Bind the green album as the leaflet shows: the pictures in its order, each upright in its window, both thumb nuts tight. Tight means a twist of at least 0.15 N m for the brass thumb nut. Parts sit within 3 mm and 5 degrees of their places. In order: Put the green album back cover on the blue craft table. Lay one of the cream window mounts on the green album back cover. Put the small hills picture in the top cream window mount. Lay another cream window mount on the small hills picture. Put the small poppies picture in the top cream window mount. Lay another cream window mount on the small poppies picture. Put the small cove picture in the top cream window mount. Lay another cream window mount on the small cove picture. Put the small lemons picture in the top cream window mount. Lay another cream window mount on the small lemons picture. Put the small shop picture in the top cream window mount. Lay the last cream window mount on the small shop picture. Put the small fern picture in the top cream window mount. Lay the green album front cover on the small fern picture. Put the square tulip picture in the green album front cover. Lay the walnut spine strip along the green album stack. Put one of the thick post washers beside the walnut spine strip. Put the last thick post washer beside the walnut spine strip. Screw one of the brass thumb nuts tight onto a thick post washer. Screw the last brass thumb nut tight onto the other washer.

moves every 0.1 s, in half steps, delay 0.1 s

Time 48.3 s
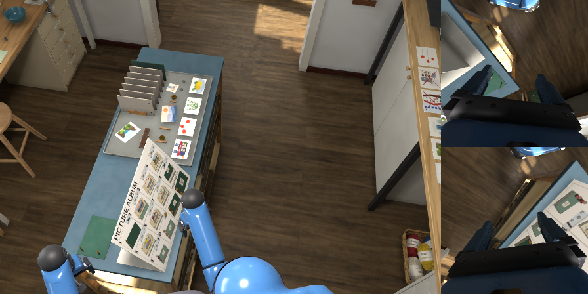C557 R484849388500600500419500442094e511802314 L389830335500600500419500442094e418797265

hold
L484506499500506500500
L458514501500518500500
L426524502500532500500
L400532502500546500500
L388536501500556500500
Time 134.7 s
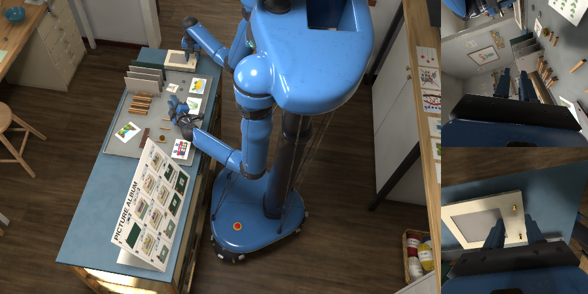C557 R472870624500600500599500485043e524813564 L452839535458515590463587468022e538815434

R500518500
R500506500
hold
hold
hold
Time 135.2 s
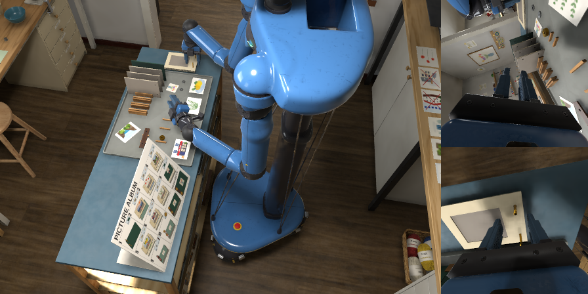C557 R472872624500600500599500485056e524813564 L452839535458515590463587468022e538815434

hold
hold
R500472500
R500446498500500500530
R500440496502500502500
R495444486502502502500
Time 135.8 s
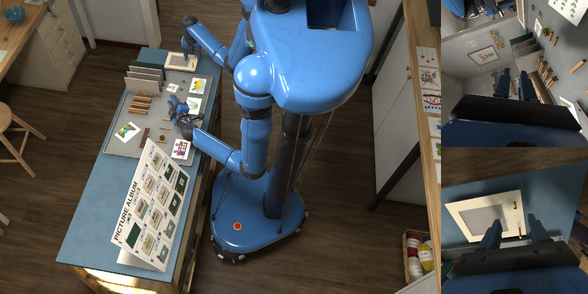C557 R472863624499600501599501485056e524813564 L452839535458515590463587468022e538815434

R485450459502504506500
R472456432507506509500
R463460411509510513500
R458462399509512515500
R453464393509510515500
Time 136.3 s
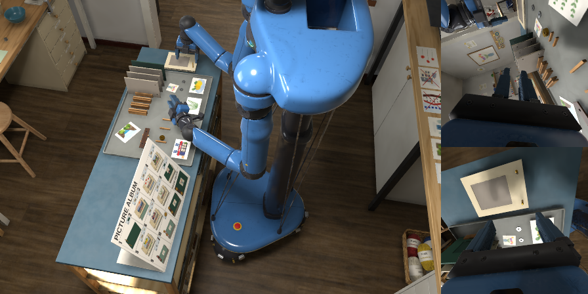C557 R465852608491599507597510479086e528815556 L452839536458515590463587468022e538815434

R449468396507508513500
R443472398505506510500
R436474401502506506500
R426478406498504502500
R422482408494504498500
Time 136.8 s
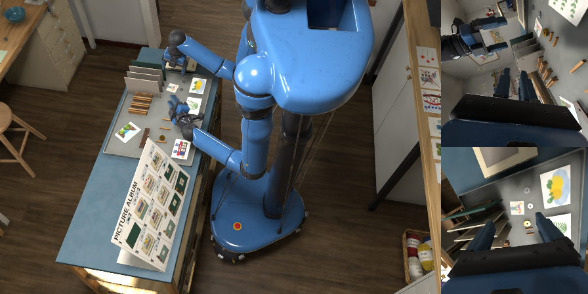C557 R449843580483598514594520473086e531815549 L452839535458515590463587468022e538815434

R420492408490506495500
R420506406487512491500
R426524406485522489500
R432540407483528489500
R434548409483530491500
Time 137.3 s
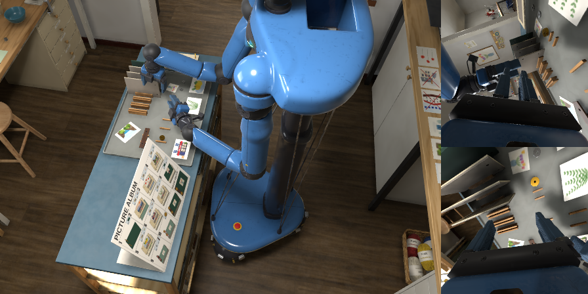C557 R429845555492599506591510459086e512811548 L452839535458515590463587468022e538815434

R434548409487530491500
R434546407491526493500
R432542407496520496500
R434542409500516498500
R439544417502512498500
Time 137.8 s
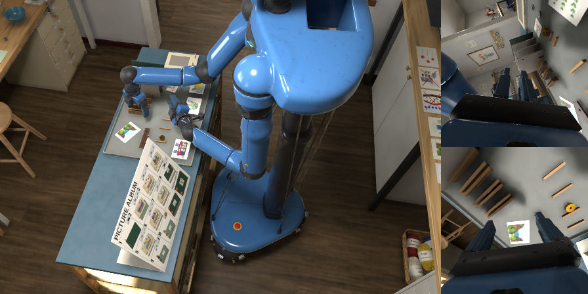C557 R411858530499600499579500439086e493802541 L452839535458515590463587468022e538815434

R455544439500508500500
R473538464
R489524485500502502500
L502498502
hold
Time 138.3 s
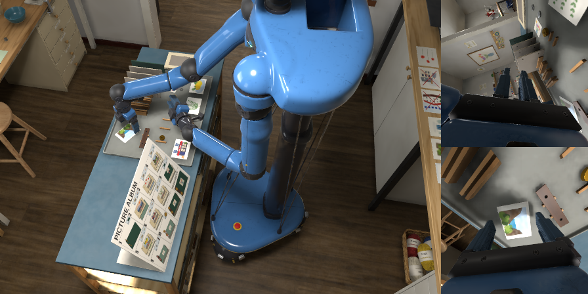C557 R402867518500600500575500434086e479791533 L452839535458515590463587468022e538815434

hold
hold
hold
hold
hold
R500512498
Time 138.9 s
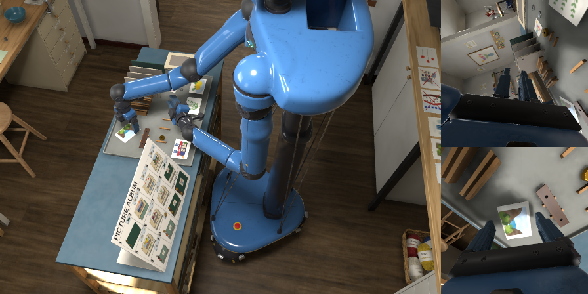C557 R402867518500600500576500434086e479792534 L452839535458515590463587468022e538815434

R500524496498500498500
R498526496
R498522500500500500500
R500518500
R502516500
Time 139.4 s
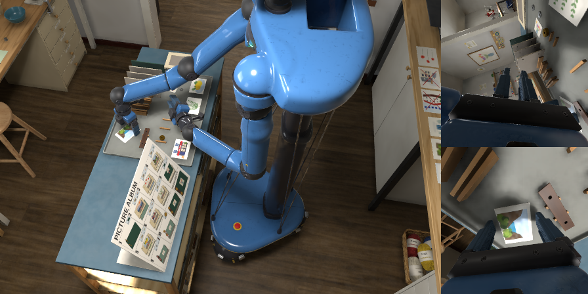C557 R402873518501600500576499434086e476788533 L452839535458515590463587468022e538815434

R500508500
R500502500
hold
R500502500500500500483
hold
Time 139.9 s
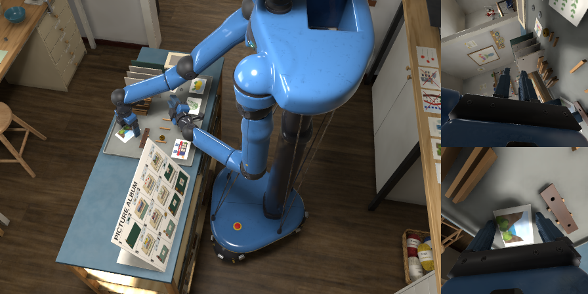C557 R402875518500600500576500434086e475787533 L452839535458515590463587468022e538815434

hold
hold
hold
hold
hold
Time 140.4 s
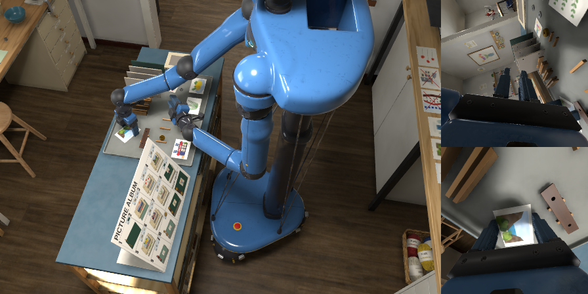C557 R402875518500600500576500434071e475787533 L452839535458515590463587468022e538815434

hold
R506480503
R513456511498502498500
R528444526496506498500
R545442540494510498500
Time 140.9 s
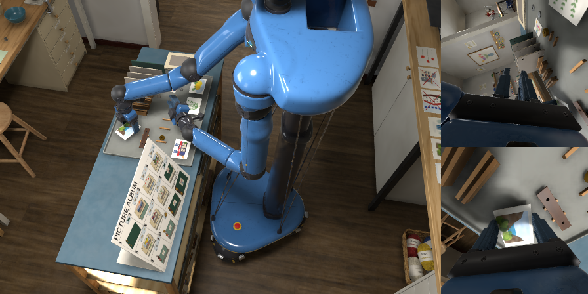C557 R404869519501600499575499434071e479792534 L452839535458515590463587468022e538815434

R561444553494514498500
R571448562494516498500
R576456570500518498500
R578462574508520497500
R582470574508518499500
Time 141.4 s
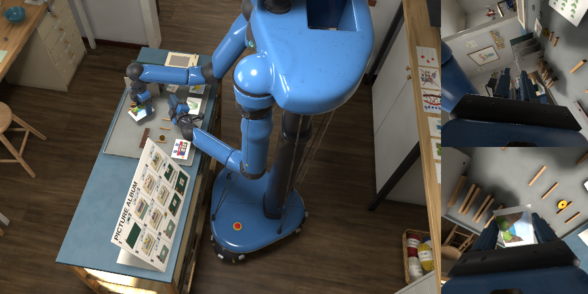C557 R424854537500600497563497422071e502808544 L452839536459515590463587468022e538815434

R586480571504512504500
R590488567498506506500
R594492565488504505500
R594500565488506503500
R590510567494514500500
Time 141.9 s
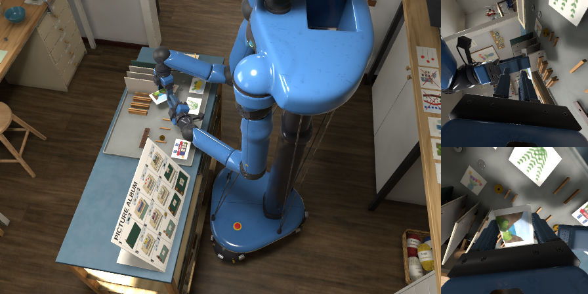C557 R448851556495600492557496418071e527815548 L452839536459515590463587468022e538815434

R586518569502522496500
R580524572507528493500
R567524563511528491500
R550520548511524491500
R529512530507516493500
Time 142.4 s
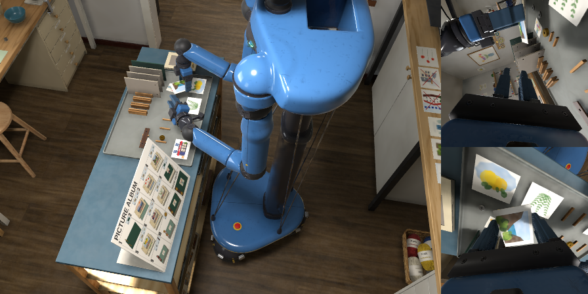C557 R468856572499600498537499407071e541816546 L452839535458515590463587468022e538815434

R511504511
hold
R500500500
hold
B500497500
B499488501
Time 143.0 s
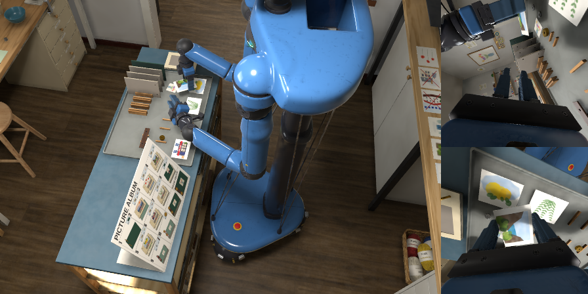C557 R469857574500600500534499406071e541816546 L452839535458515590463587468022e538815434

B497476501
B496466501
B495460501
B495457501
B495459501
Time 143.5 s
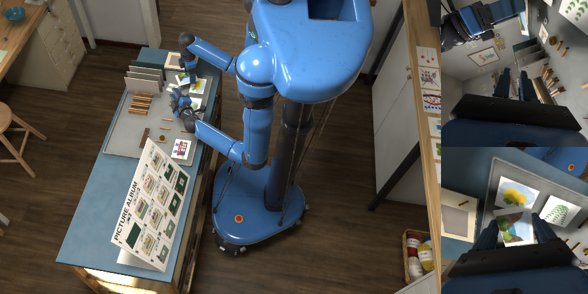C557 R471857587500600500534500406071e544816559 L454839548458515590464587468022e541815447

B496465501
B497474501
B499485501
hold
hold
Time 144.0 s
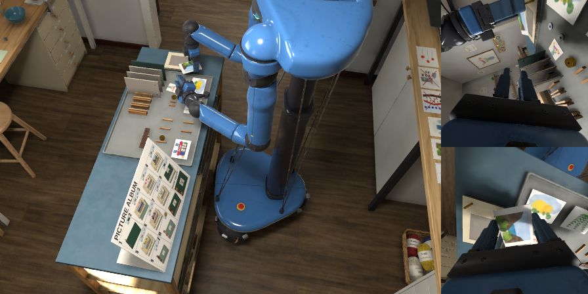C557 R474857605500600499535499406071e546816576 L458839566458516589464587467022e544815464

hold
hold
hold
hold
R484498523504512504500 L487498507488498499500
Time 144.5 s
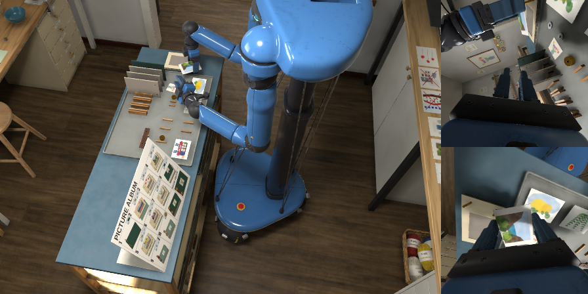C557 R474857603500600500535499406071e546816576 L457839565458515589464587468022e544815464

R466494545508524505500 L472498506476496498500
R460494551508528505500 L464496507468496497500
R462496551506528503500 L462498507464494497500
R470500545504528502500 L460498507460494497500
R475506538500528502500 L460498507455492496500
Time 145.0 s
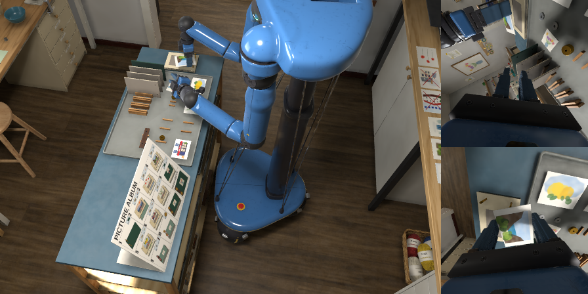C557 R465856615497600506513506401071e537815580 L450839567455539581467576445022e536816470

R475522540494530500500 L462498505455492496500
R470538551490534497500 L464498501455492496500
R474548544492528497500 L466498501453492496500
R484552525496516498500 L464498501453492496500
R495538508 L466496501455492496500
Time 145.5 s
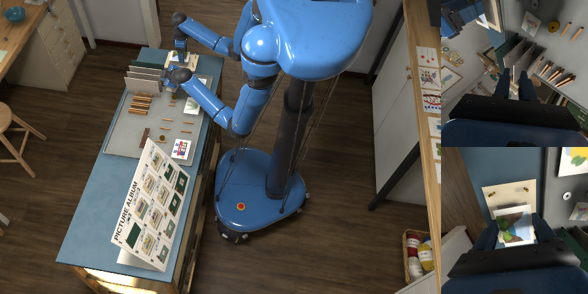C557 R459864626500600500487500401071e528814586 L440838568453567557474551418022e525814481

R500514502 L468494501457492495500
L468492503459494495500
R502500498 L464490503462494497500
L464496503466494497500
L464504503472496496500
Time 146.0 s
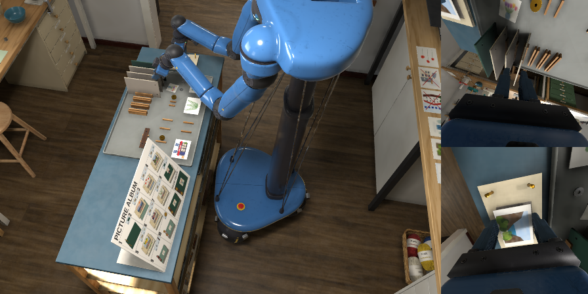C557 R458869627500600500485500401071e527813587 L430836569453586520481513403022e508804501

L470510504480498498500
L478516502490498499500
L488514501496500500500
hold
hold
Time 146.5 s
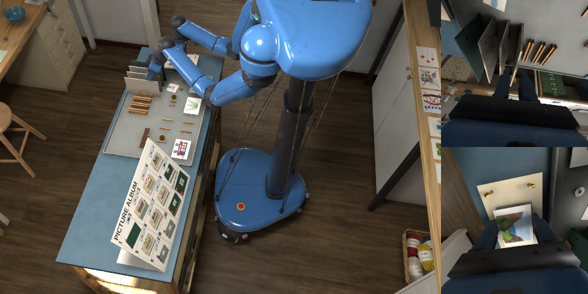C557 R458869627500600500485500401071e527813587 L423840569454589508483500401022e504800506

R500498500
hold
hold
hold
hold
hold
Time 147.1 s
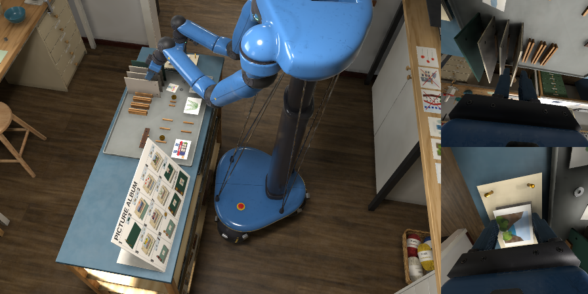C557 R458869627500600500485500401071e527813587 L423840569454588508483500401022e504800506

R502506498500502500500
R502512496
R500514496
R500510498
R500504500
hold
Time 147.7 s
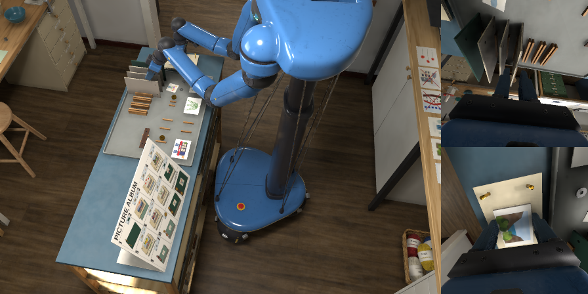C557 R458872627500600500484500401071e527813587 L423840569454588508483500401022e504800506

hold
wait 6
R500498500
R502496498
R502498498
R500502500
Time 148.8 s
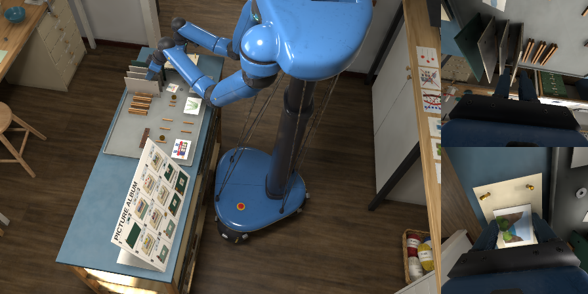C557 R458871626500600500484500401071e527813586 L423840569454588508483500401022e504800506

hold
R500500500
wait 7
R500500500500500500510
hold
hold
hold
hold
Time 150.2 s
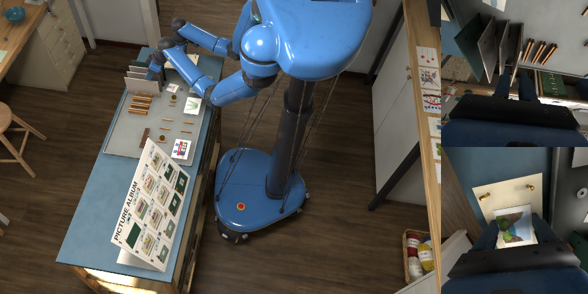C557 R458872627500600500484500401071e527813586 L423840569454588508483500401022e504800506

hold
hold
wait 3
L494510500
L484530499
L478542500
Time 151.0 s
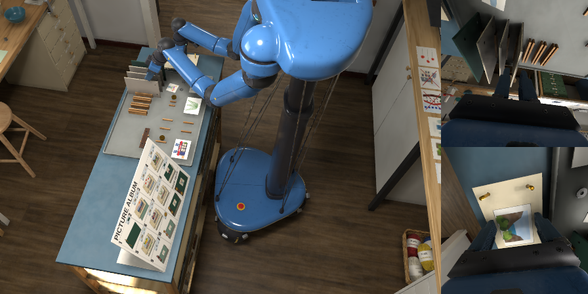C557 R458872627500600500484500401081e527813586 L422843569454588508483500401022e503800507

L478542500
L484530499
L494514500
L500502500
hold
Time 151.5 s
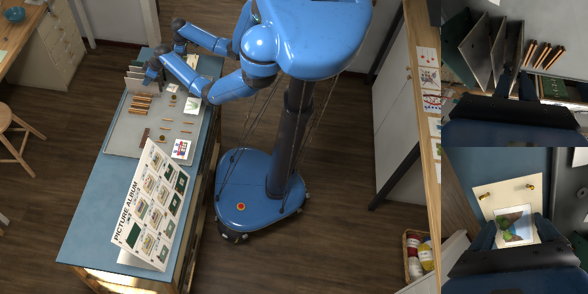C557 R458872627500600500484500401081e527813586 L418850570454588508483500401022e501798507

L500498500500500500478
hold
L500500500
hold
hold
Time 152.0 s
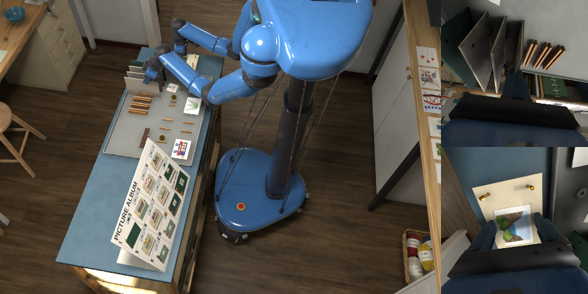C557 R458872627500600500484500401081e527813586 L418850570454588508483500401003e501798507

hold
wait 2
L500472500
R500496500500500500481 L500444498
R502478498502494502500 L499432490506502502500
R502462496504486504500 L502436480514504501500
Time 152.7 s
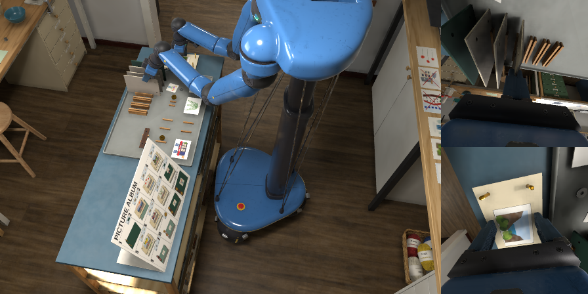C557 R458872627500600500484500401081e527813587 L418844569454588508483500401003e501798507

R501466490508472505500 L505446459534510499500
R499478486513456507500 L507454441552516500500
R500486480515446509500 L509462435562518501500
R500488476515444511500 L511466443566518501500
R503480468515442511500 L513474459566518501500
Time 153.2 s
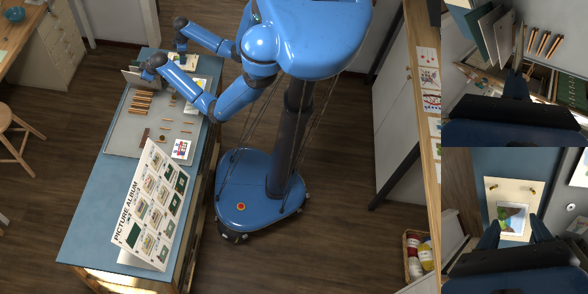C557 R458864624493599508516509402062e533815583 L420829558457579544473535410003e508808489

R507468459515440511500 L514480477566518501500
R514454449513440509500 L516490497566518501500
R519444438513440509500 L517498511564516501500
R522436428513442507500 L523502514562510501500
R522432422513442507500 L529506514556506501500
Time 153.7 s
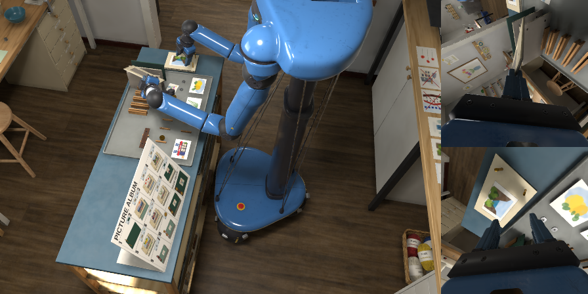C557 R461854611477596513565525428062e547816575 L424825553468537588460579453003e517813476

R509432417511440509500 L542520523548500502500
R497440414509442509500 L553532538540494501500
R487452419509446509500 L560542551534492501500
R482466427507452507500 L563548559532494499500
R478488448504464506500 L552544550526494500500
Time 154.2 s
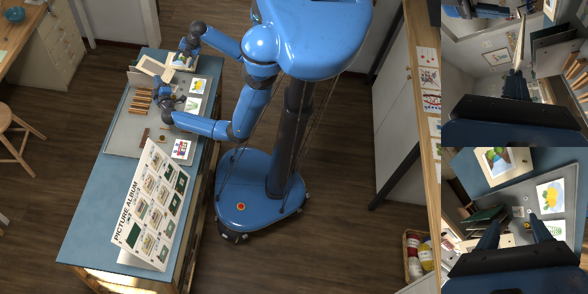C557 R462837588463593507589538475062e556815575 L436832562467496594459591490003e526815474

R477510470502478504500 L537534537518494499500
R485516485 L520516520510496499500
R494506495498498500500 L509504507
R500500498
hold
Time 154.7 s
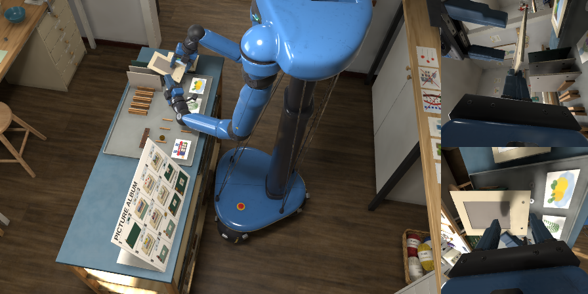C557 R458837581460591502591540493062e555815576 L445839570462482591460592501003e526815476

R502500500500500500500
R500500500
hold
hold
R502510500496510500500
